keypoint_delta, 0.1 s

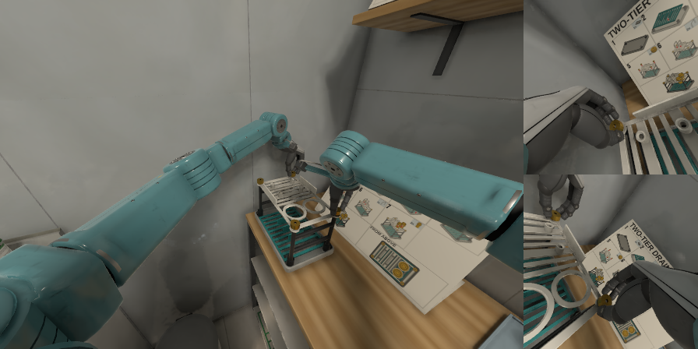R 211 321 381, -1 100 1, 70 0 72, 20, tips 15 27 125, 25 62 126, 6 63 126. L 121 320 594, 0 100 0, -74 0 -67, 21, tips 15 -28 125, 24 -64 125, 6 -65 125. Base. Head 34 29. Camera 508, 0 49 87, 100 0 0

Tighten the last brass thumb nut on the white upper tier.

R500500500504499488496499511t500496500i499507500m500505500 L500499500504501488496501510t500504499i500495500m500496500 B500500500
